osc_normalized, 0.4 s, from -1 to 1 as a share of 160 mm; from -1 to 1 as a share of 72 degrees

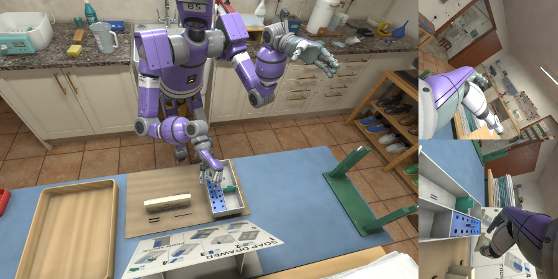R 581 -176 121, 46 -50 -73, 81 58 12, 22, tips 15 21 124, 15 72 126, 7 44 73, -10 40 66. L 563 139 565, 78 -63 3, -63 -78 2, 96, tips 15 12 123, 21 -106 124, 4 -106 125, -13 -107 122. Base. Camera 897 -399 863, -54 35 -77, 46 88 7

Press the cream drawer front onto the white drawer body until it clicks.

[-0.104, -0.485, -0.054, 0.044, 0.031, -0.346, 0.55, 0.000, 0.000, 0.000, 0.000, 0.000, 0.000, 0.000, 0.000, 0.000, 0.000, 0.000, 0.000, 0.000, 0.000, 0.000, 0.000, 0.000, 0.000, -1.00, 0.000, 0.000, 0.000, 0.000, 0.000, 0.000, 0.000, 0.000, 0.000, 0.000, 0.000, 0.000, 0.000, 0.000, 0.000]
